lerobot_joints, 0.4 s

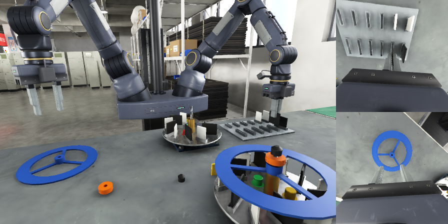R joints 19 17 -7 100 -20 56 -53, 401 -415 172, 0 0 -100, -61 79 0, 46. L joints 23 30 1 105 -29 41 -1, 423 370 73, 0 0 -100, 0 100 0, 3. Torso joints 526. Base. Camera 975 -228 296, -92 26 -28, 28 96 -3
{"right_j1.pos": 19.2, "right_j2.pos": 16.6, "right_j3.pos": -7.3, "right_j4.pos": 100.0, "right_j5.pos": -19.5, "right_j6.pos": 56.2, "right_j7.pos": -53.4, "right_grip.pos": 42, "left_j1.pos": 23.0, "left_j2.pos": 29.5, "left_j3.pos": 0.5, "left_j4.pos": 104.7, "left_j5.pos": -29.4, "left_j6.pos": 41.3, "left_j7.pos": -1.3, "left_grip.pos": 3, "t1.pos": 525.8, "forward.pos": 0.0, "left.pos": 0.0, "turn_left.pos": 0.0}

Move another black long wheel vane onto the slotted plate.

{"right_j1.pos": 19.2, "right_j2.pos": 16.6, "right_j3.pos": -7.3, "right_j4.pos": 99.9, "right_j5.pos": -19.5, "right_j6.pos": 56.2, "right_j7.pos": -53.4, "right_grip.pos": 42, "left_j1.pos": 15.5, "left_j2.pos": 24.1, "left_j3.pos": 0.9, "left_j4.pos": 111.9, "left_j5.pos": -30.2, "left_j6.pos": 42.6, "left_j7.pos": 7.2, "left_grip.pos": 0, "t1.pos": 525.8, "forward.pos": 0.0, "left.pos": 0.0, "turn_left.pos": 0.0}
